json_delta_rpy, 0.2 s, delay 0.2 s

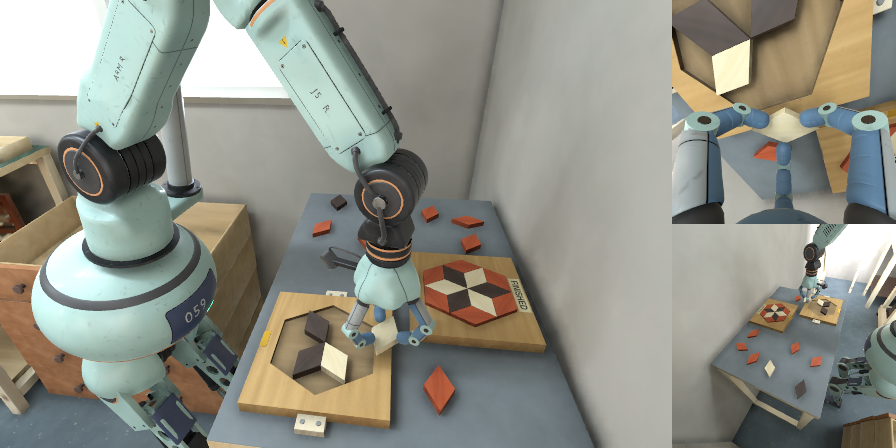R 448 -40 52, 0 0 -100, 62 78 0, 39, tips 0 -26 132, 24 13 133, -25 14 133. Base. Camera 522 -455 509, -28 80 -53, 95 32 -2

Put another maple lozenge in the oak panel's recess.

{"arm": {"position": {"x": -23.8, "y": 5.5, "z": -2.6}, "rotation": {"roll": 0.0, "pitch": 0.0, "yaw": -3.8}, "grip": 0.17}}
